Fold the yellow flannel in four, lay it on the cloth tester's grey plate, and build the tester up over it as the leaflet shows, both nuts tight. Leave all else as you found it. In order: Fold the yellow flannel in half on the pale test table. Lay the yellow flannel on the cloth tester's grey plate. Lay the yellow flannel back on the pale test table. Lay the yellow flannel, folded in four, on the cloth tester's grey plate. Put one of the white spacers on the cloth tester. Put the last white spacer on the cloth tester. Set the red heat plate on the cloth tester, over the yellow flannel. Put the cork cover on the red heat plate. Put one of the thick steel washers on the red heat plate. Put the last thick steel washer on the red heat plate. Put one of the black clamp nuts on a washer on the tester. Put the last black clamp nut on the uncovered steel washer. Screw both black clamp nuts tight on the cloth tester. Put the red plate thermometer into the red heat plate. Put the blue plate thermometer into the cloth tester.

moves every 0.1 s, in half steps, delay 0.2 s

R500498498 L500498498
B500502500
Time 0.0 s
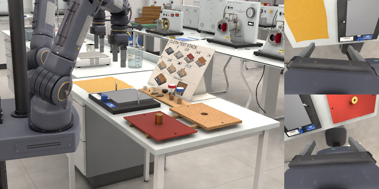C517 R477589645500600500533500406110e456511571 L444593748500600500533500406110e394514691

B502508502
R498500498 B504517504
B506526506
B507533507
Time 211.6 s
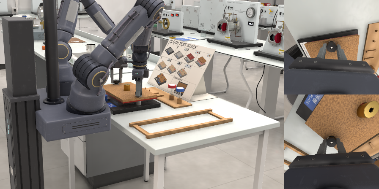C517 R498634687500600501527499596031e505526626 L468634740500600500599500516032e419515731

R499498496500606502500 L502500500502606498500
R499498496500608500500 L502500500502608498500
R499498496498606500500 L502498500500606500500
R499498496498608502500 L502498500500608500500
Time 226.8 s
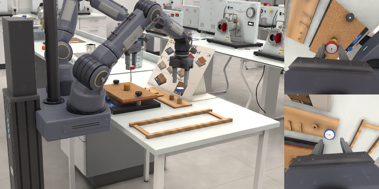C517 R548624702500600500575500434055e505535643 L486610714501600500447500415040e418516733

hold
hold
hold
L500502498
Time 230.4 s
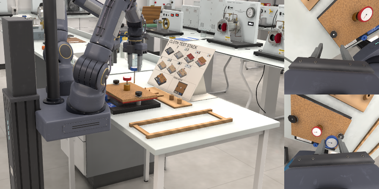C517 R489608700500600499583499444040e479513632 L462610745500600500481500402057e397511727

R390500490500492500500 L454490561500480500500
R399506490500494502500 L472494538502488502500
R419534491500496502500 L487496519502494502500
R442560492
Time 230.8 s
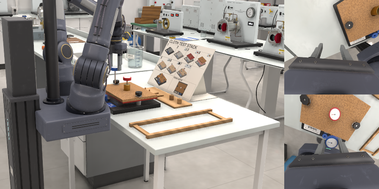C517 R466608699501600499585499448040e471510631 L451608761501600499497499400057e393511725

R471562495
R489546496
R499526496
hold
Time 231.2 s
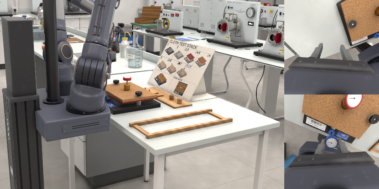C517 R456619698500600499586499449040e466512637 L450608763500600500499500400057e393511725

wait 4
L499498496
hold
hold
R502500498
R502504498
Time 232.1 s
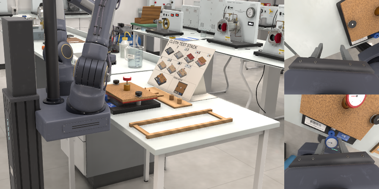C517 R456622698500600499586500449040e466512639 L450608763500600500499500400057e393511725

R499506496 L499498496
R497508496
R497508496
R500508498
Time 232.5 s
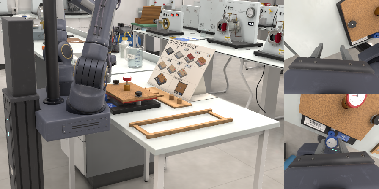C517 R456623698500600499586500449040e466513640 L450608762500600500499500400057e393511725

hold
hold
R499498496
hold
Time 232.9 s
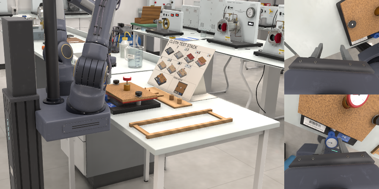C517 R456624698500600500586500449040e466513641 L450608762500600500499500400057e393511725

hold
R500514498
R500528498
R499528496
R499520496500498500517
R499510496
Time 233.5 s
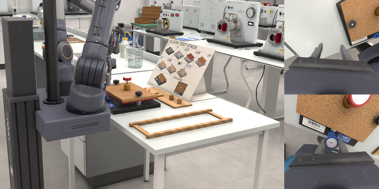C517 R456627698500600499586499449040e466514643 L450608762500600500499500400057e393511725

hold
hold
hold
hold
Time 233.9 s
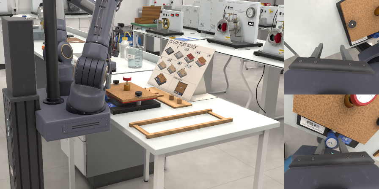C517 R456630698500600499586499450040e466515645 L450608762500600500499500400057e393511725

R498496498
R498476498
R503456493
R518444476
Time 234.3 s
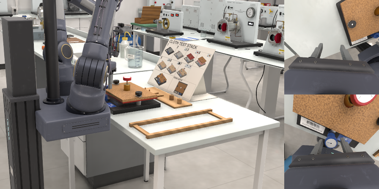C517 R456630698500600499586499450057e466515645 L450608762500600500499500400057e393511725

R536446455
R553460435
R563478421
R566488419 L500498498
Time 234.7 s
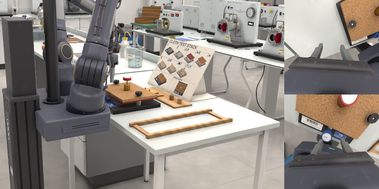C517 R460620693500600500587500450057e468511634 L450608762500600500499500400057e393511725

R566488419
R566488417
R566486417502500500500
R566486417
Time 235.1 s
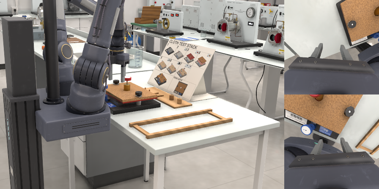C517 R474616677500600500586500450057e473507616 L451608762500600500499500400057e393511725

R561488424
R550490440
R533494457
R516496477
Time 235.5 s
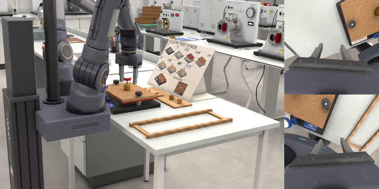C517 R488613659500600501587501450057e474507598 L451608762500600500499500400057e393511725

hold
hold
hold
hold
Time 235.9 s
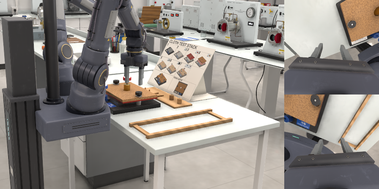C517 R492612654500600501587501450057e473507593 L451608762500600500499500400057e393511725

hold
hold
hold
hold
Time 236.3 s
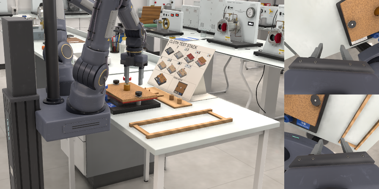C517 R492612654500600501587500450057e473507593 L451608762500600500499500400057e393511725

hold
hold
hold
hold
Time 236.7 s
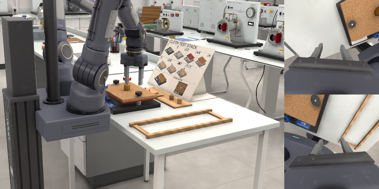C517 R492612654500600501587500450057e473507593 L451608762500600500499500400057e393511725

done
